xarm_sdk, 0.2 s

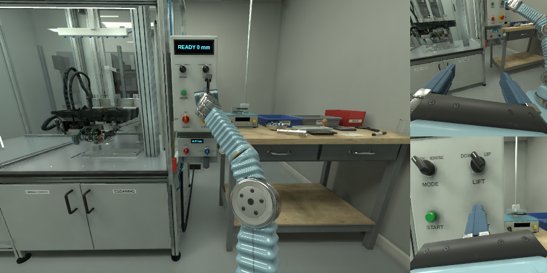R 548 -596 1158, 69 -64 34, -71 -69 13, 0. L 366 310 883, 48 -87 -7, -85 -45 -26, 94. Camera 36 -67 1114, 68 -70 -24, -72 -70 0
right.set_servo_cartesian([548.2, -596.1, 1157.7, 21.1, -68.8, 114.3])
right.set_gripper_position(0)
left.set_servo_cartesian([366.4, 309.8, 882.8, -104.9, -74.3, -136.9])
left.set_gripper_position(850)

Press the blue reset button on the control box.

right.set_servo_cartesian([549.9, -597.9, 1157.2, 21.2, -68.7, 114.3])
left.set_servo_cartesian([366.7, 310.0, 882.5, -104.7, -74.3, -137.0])
